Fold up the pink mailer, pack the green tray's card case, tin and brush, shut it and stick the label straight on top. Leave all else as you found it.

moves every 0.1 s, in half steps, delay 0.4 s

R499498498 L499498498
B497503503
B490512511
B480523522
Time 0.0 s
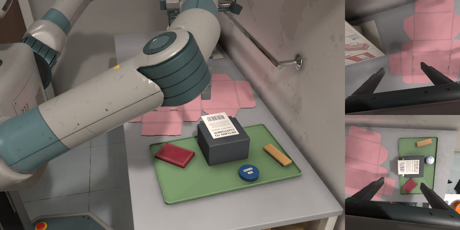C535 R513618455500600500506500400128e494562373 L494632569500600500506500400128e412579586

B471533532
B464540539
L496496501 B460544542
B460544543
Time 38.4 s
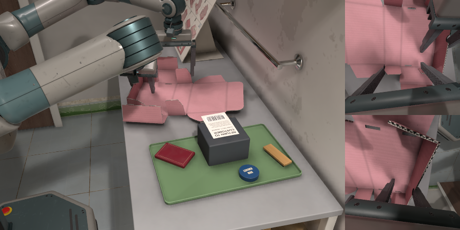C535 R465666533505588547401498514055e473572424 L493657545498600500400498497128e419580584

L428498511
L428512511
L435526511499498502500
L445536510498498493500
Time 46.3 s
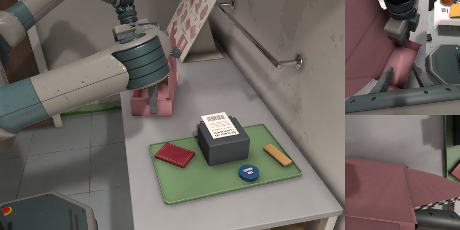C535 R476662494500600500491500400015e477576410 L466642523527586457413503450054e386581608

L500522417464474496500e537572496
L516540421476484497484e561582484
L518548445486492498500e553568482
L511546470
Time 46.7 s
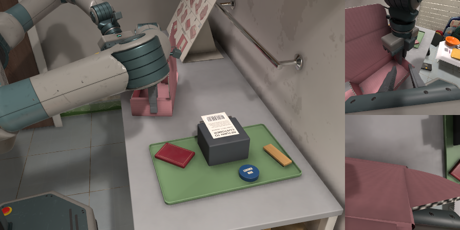C535 R476662493500600500491500400013e477576410 L462640506546565440432483429028e379587613

L503544490
L499544498
L499550498
L499556498
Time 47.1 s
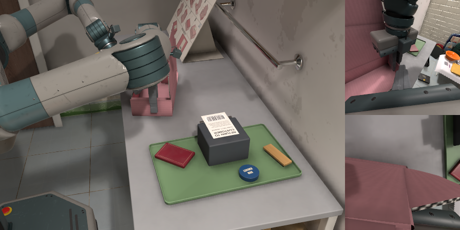C535 R476662493500600500491500400012e477576410 L464647495553557437438474426000e386599612

L499552496
hold
hold
R499500504502500501504
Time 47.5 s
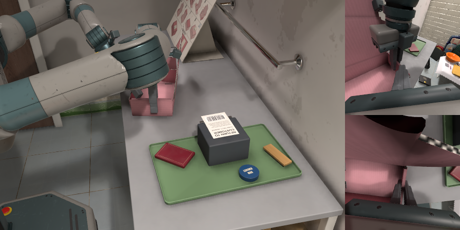C535 R476663493500600500491500400009e477576410 L464649495555553435438475426000e386604612

hold
hold
hold
hold
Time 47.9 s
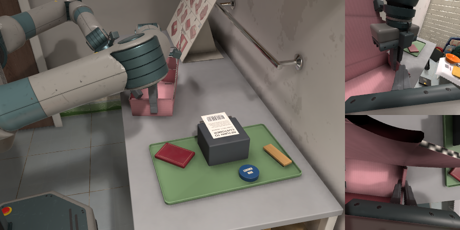C535 R476663493500600500491500400011e477577410 L464650495556551434437474427000e385606612

hold
hold
hold
hold
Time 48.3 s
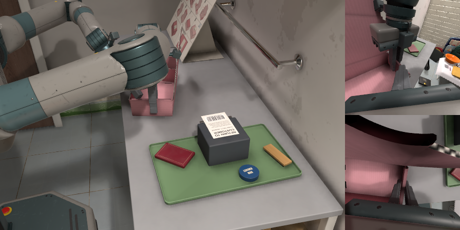C535 R475663493500600500491500400014e477577410 L464650495556551434437474427000e385607612

hold
hold
hold
hold
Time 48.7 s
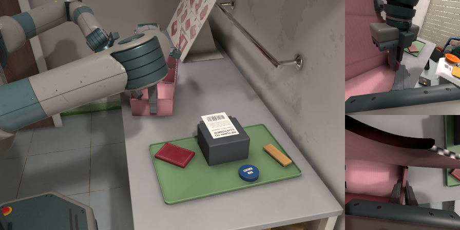C535 R475663493500600500491500400014e477577410 L464650495555551434437474427000e385607612

hold
hold
hold
R500500500500500500486 L499540496
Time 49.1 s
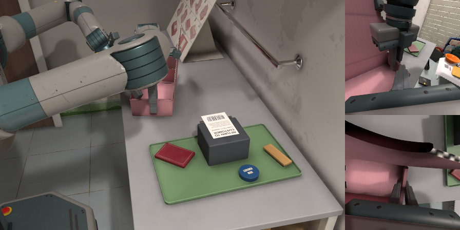C535 R475663493500600500491500400014e477577410 L464650495555551434437474427000e385607612

L499512496
L496478499
L485444525511498513500
L478420556512494516510
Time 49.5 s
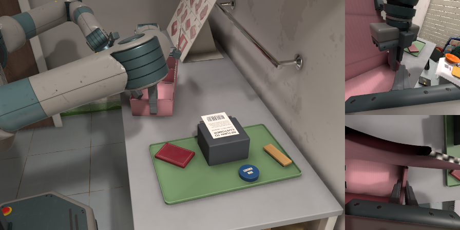C535 R475663493500600500491500400014e477577410 L464650495555551434437474427000e385607612

L493430598519486528507
L518460621525480542507e472400496
L541484636530478554500e506410479
L550492641533476561526e531426469
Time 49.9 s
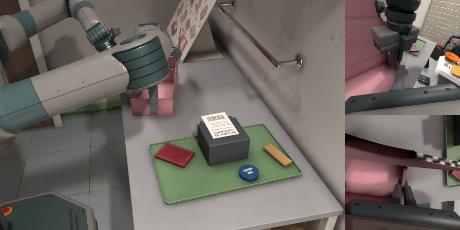C535 R476663493500600500491500400009e477576410 L464646497553556437439473425000e386602612

L552494641535474562500e553438461
L550496641535474562521e567446452
L550496641535474562500e581448442
L550502639533474559522e592458432
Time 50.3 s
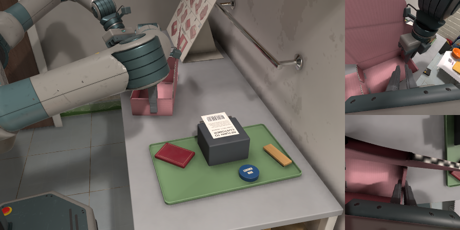C535 R475663494500600500491500400009e477577410 L467639517544575451454472416031e379585613

L545528623529476552500
L537560598525482542523
L521604558515488527500
L509628526e546554486
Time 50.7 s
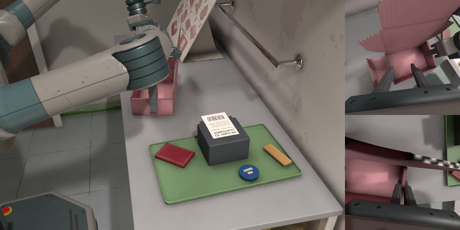C535 R476663494500600500491500400009e477577410 L475639541520594471477476406073e388576606

L500604506
L498558499
hold
L499504498500500500500
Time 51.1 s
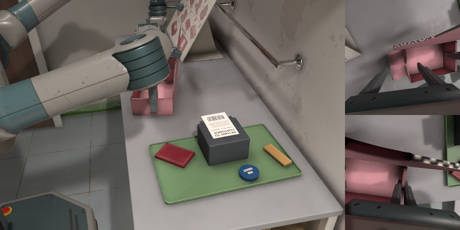C535 R476663494500600500491500400009e477577410 L481650556499599483491483402104e401576598

hold
hold
hold
hold
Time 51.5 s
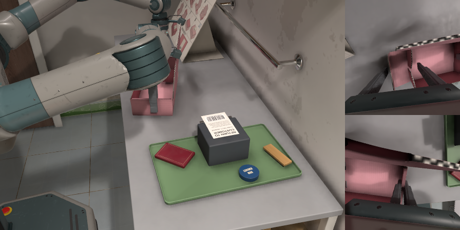C535 R476663494500600500491500400009e477576410 L481660556499599484492484402104e403581598

hold
L499498498
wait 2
L497516495498498499500
L498532493496498501500
L497532489496498501500
L499514483494500500500
L498488479492500500500
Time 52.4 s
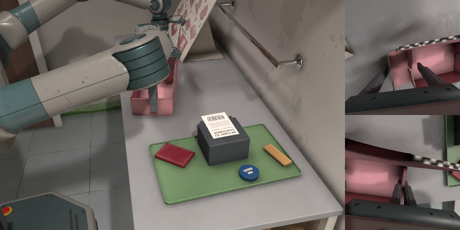C535 R476663494500600500491500400009e477577410 L481660556499599484492484402104e404581598

L496468476490500499500
L496450470487500501500
L496436462483500501500
L494430446472500503500e501492498
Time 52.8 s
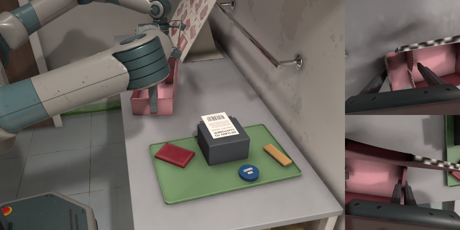C535 R476663494500600500491500400009e477577410 L481665554498598481492481402104e404584598

L494432438462500504500
L494442438453500504500
L496452447449500504495
R500500500501500498500 L496466463453500504500
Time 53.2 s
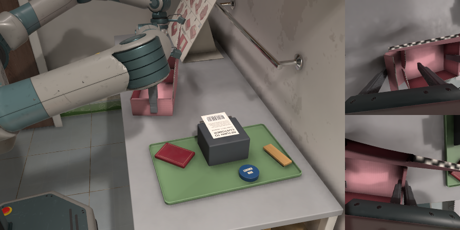C535 R476663494500600500491500400009e477576410 L481657550498596474493473404105e403583599

L499478483462500502460
L500500508475500501460
L501512513485500500478
L499518510
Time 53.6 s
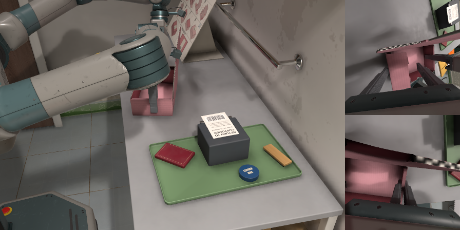C535 R476663493500600500491500400009e477576410 L480648541496588453493453412100e402585600

L497512503496500501500
L498504499
hold
hold
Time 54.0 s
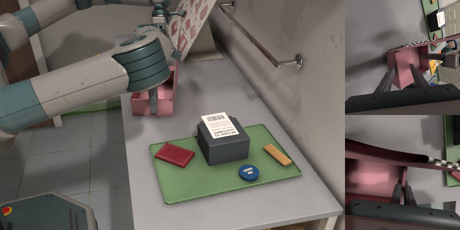C535 R476663493500600501491501400009e477577408 L480648543495580440494440421053e400592603

hold
hold
L500506494517500499500
L500514494538500496500e519452478
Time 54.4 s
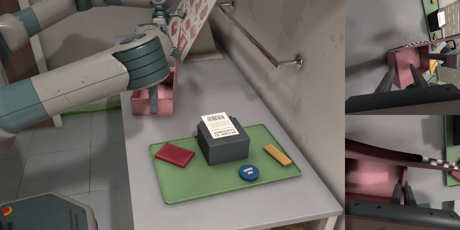C535 R476663493500600500491500400009e477576410 L480649544495579439494439421053e400593603

L500528492562500494500
R498500499502500499519 L501538490572500493500
L500546494570500495500
R500492500 L499546502562500494496
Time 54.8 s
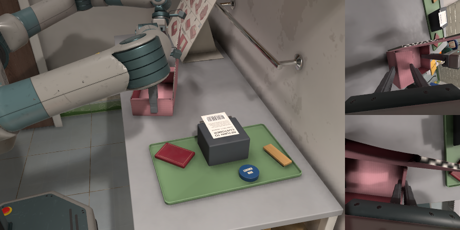C535 R476663493500600500491500400009e477576410 L480649544495580440494440420052e400593603

R500458500 L501538513547500496500
R498420501 L499532518537500496487
R495394509504498495500 L499528525526500497500e521490479
R491394524506494487500 L499522525517500499490e514494485
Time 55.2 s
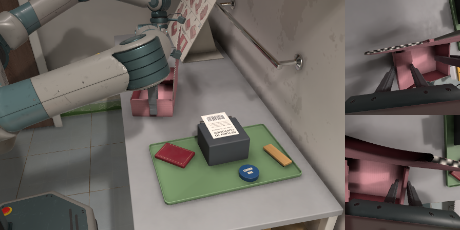C535 R476663493500600500491500400028e477577410 L480656543498597476493476403052e405581597

R483420562516484467500 L501512519511500499482
R474452599525474449495 L499506510504500499490
R468474628530468436500e464446575 L498504506502500501490
R465482638534466431494 L499504504500500500490
